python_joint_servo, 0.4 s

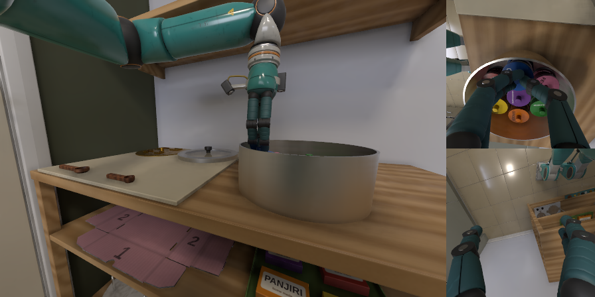R joints 128 128 -57 135 134 -111 -44, 247 -363 221, 0 1 -100, 0 100 1, 126, tips 0 -75 146, 12 74 147, -12 74 147. L joints 116 70 -71 113 -75 93 84, 458 160 83, -5 -1 -100, 97 24 -6, 0, tips 0 6 144, 12 -2 145, -12 -15 147. Torso joints 359. Base. Head 34 9. Camera 168 52 119, 82 56 -15, 57 -83 0
right.servo_j([2.238, 2.237, -0.986, 2.354, 2.334, -1.946, -0.770])
right.gripper.move(0.126)
right.move_thumb(0.000, -0.075, 0.146)
right.move_index(0.012, 0.074, 0.147)
right.move_middle(-0.012, 0.074, 0.147)
left.servo_j([2.027, 1.223, -1.234, 1.972, -1.310, 1.624, 1.465])
left.gripper.move(0.000)
left.move_thumb(0.000, 0.006, 0.144)
left.move_index(0.012, -0.002, 0.145)
left.move_middle(-0.012, -0.015, 0.147)
torso.move(0.359)
base.move(0.000, 0.000, 0.000)
head.move(0.601, 0.150)

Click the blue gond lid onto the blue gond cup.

left.servo_j([2.012, 1.223, -1.239, 1.968, -1.324, 1.613, 1.456])
left.move_thumb(0.000, -0.001, 0.141)
left.move_index(0.012, 0.000, 0.143)
left.move_middle(-0.012, -0.004, 0.143)
